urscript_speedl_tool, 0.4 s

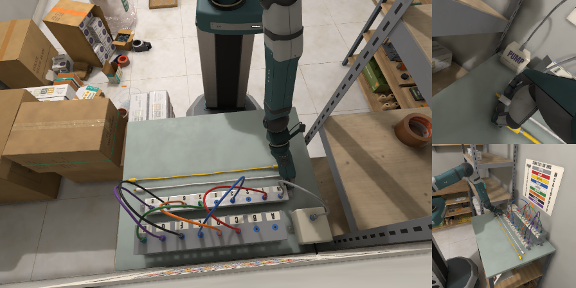R 233 831 273, 19 98 -3, 9 -4 -99, 16, tips 18 26 106, 17 69 108, 7 43 75. Base. Camera 827, -3 90 44, 100 3 0

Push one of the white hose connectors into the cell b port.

speedl(in_tool([0.000, 0.000, 0.000, 0.00, 0.00, 0.00]), a=5)
rq_move(231)
set_thumb([0.001, 0.012, 0.001])
set_index([0.003, -0.013, 0.000])
set_middle([0.000, 0.000, 0.000])
set_base([0.000, 0.000, 0.000])
